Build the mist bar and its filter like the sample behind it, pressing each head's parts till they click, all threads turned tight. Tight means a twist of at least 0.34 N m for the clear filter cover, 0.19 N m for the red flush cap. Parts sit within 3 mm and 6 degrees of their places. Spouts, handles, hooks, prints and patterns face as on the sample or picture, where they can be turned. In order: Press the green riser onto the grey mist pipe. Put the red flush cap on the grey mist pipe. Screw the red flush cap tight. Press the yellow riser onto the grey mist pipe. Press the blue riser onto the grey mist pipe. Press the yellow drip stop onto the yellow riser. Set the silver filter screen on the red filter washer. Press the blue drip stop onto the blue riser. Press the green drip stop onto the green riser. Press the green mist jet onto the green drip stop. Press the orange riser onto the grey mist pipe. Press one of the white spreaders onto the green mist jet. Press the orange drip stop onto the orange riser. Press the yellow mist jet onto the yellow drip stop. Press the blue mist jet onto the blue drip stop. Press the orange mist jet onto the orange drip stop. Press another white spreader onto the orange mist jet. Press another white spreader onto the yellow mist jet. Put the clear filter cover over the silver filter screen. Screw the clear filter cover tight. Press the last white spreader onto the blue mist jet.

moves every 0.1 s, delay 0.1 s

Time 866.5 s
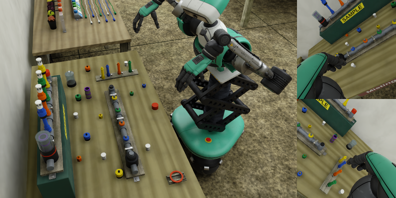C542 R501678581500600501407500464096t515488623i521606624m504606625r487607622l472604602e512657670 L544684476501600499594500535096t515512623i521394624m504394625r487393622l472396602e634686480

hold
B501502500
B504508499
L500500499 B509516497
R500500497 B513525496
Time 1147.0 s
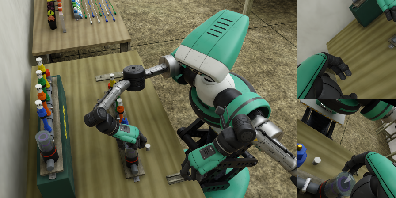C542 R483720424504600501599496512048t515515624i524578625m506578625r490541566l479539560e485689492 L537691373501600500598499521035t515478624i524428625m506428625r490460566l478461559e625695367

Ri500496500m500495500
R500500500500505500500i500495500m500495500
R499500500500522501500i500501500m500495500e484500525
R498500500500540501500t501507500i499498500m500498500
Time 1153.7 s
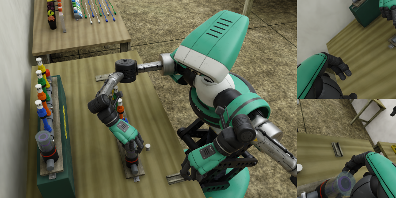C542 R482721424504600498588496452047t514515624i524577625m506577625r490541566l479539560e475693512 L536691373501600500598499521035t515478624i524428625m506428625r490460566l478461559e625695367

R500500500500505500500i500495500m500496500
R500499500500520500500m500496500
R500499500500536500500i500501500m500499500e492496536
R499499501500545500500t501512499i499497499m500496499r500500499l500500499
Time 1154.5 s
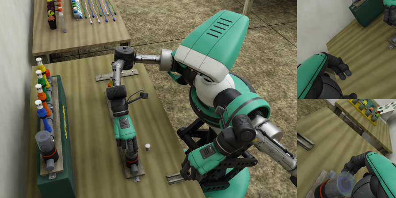C542 R482721424501600497520497402040t509517624i525572625m507572625r490540563l479539557e473688530 L537691373501600500598499521035t515478624i524428625m506428625r490460566l478461559e625695367

R500498499499545500500t512529493i497487497e507470502
R499498499499530500500t518528493r500500497
R499498500t523529493r500500497l500500498
R499498500500504500500t525530493l500500498
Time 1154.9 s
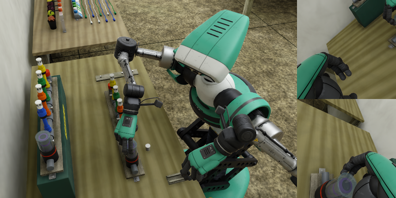C542 R482721424499600496472496404037t501519622i526569625m507571625r490540560l479540554e475678533 L537691373501600500598499521035t515478624i524428625m506428625r490460566l478461559e625695367

hold
Rt526530493i496488497r500501498l500501498
Rt517523496i497491498m499489497
R500499500t507508500i499497499m500496499r499500500l501500500
R500500500t500499500i500501500m500501500r500499501l500499501
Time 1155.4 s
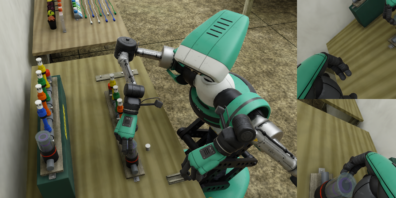C542 R482721424498600496472496404037t502518623i526570625m507571625r490541557l479541552e475678533 L537691373501600500598499521035t515478624i524428625m506428625r490460566l478461559e625695367

Rt500499500m500501500
Rt501498500i500502500m500502500
R500499500t502498500i500502500m500502500
R500497500t504495500i500506500m500506500r500500501l501500501
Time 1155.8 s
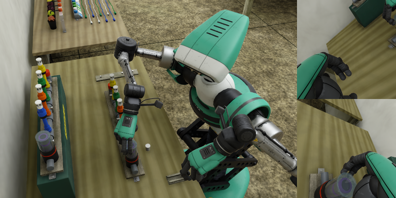C542 R482721424498600496470496405042t501516623i526572625m507573625r490540558l478539553e475678533 L537691373501600500598499521035t515478624i524428625m506428625r490460566l478461559e625695367

R501491500t510491501i499511500m500509500r500500503l500500503
R501485501t511494501i498509500r500499504
R501480501t509498501m499505500
R500478500r500500502l500500502
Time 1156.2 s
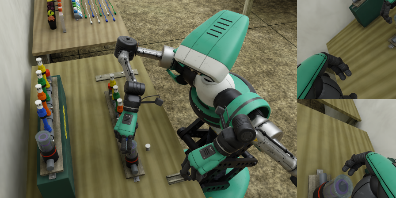C542 R482717424498600496470496405058t511508624i525582625m507582625r491539562l478539555e475677533 L537691373501600500598499521035t515478624i524428625m506428625r490460566l478461559e625695367

R500481500t503502500r500500502
R500485500t502501500
Rr500500502l501500502
R501497500
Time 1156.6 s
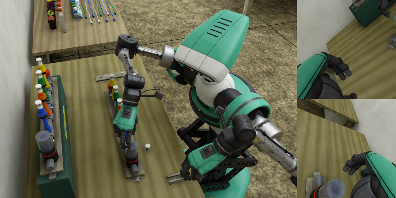C542 R482710424498600496470496405058t515510624i524582625m506583625r491539564l478539557e476674532 L537691373501600500598499521035t515478624i524428625m506428625r490460566l478461559e625695367

hold
Rr500501501l500500501
R500500500l500500501
hold
R503500504500498500500t500506500i500495500m500495500
R508500511500496500500m500490500e502497510
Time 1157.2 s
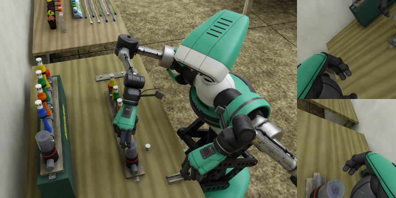C542 R482710424498600496470496405057t515510624i524582625m506583625r491540566l479539559e476674532 L537691373501600500598499521035t515478624i524428625m506428625r490460566l478461559e625695367

R515500519500493500500i500495500m500495500e500500517
R521501526501491499500t500504500i500495500m500495500e501505523
R523510529501490499500t500504500m500497500e499508525
R521523527501490500500i500496500
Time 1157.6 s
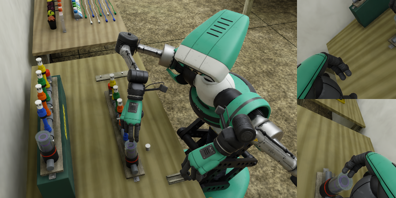C542 R489710433499600496480496402044t515516624i524576625m506575625r491540566l479539559e476675539 L537691373501600500598499521035t515478624i524428625m506428625r490460566l478461559e625694367

R517535521501492500500t500503500
R513544516501494500500m500499500
R511546513500495499500t501510499i499495500m500495499r499500498l500500499
R508541511500496499500t500499500i500501500m501500500r499500500l500500501e499517510
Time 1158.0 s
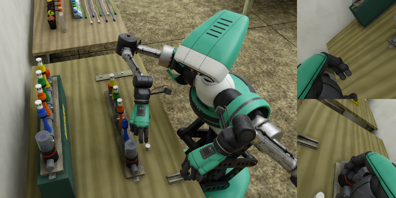C542 R496726441499600497491497400038t515520624i524573625m506572625r491540566l479539559e475681547 L537691373501600500598499521035t515478624i524428625m506428625r490460566l478461559e625695367

R506532508500497500500t500507499i499496499m500497499r500500499l500500499e500510507
R505522506501498500500t499497501i500502500m500503501r500500501l500500501
R503513504
R501506502500499500500r500500501
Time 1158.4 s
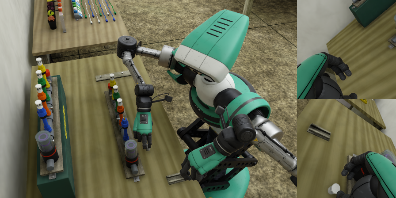C542 R499738444500600497495498400032t515524624i523571625m506571625r490540565l479539559e475687551 L537691373501600500598499521035t515478624i524428625m506428625r490460566l478461559e625695367

R500501500
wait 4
R500499500
hold
hold
R501499500
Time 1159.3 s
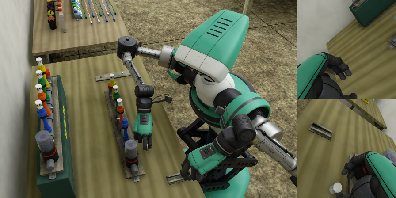C542 R499739444500600497496497400036t515522624i524572625m506573625r490540566l478539560e475688551 L537691373501600500598499521035t515478624i524428625m506428625r490460566l478461559e625695367

hold
R500501500t500503500i500499500m500497500
R500510500t500506500i500496500m500495500
R500519500m500495500
R500521501t500505500i500496500m500495500
R500518501t500504500i500496500m500495500
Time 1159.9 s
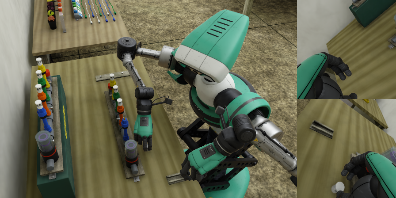C542 R499742444500600497496497400028t515526624i524569625m506568626r490540566l478539560e475690551 L537691373501600500598499521035t515478624i524428625m506428625r490460566l478461559e625695367

R500510500t500504500m500495500
R501504500t500504500i500496500m500494500
Rt500504500i500496500m500494500
Rt500504500i500496500m500494500
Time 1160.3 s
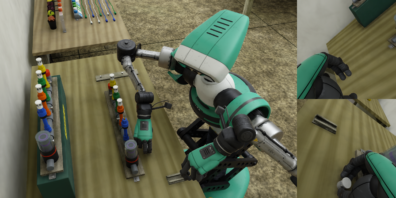C542 R499747444500600497496497400018t515531624i524565625m506562626r490540566l478539560e474692551 L537691373501600500598499521035t515478624i524428625m506428625r490460566l478461559e625695367

Rt500502500i500496500m500497499
Rt500499500i500496500m500500499
Ri500496500
Ri500496500
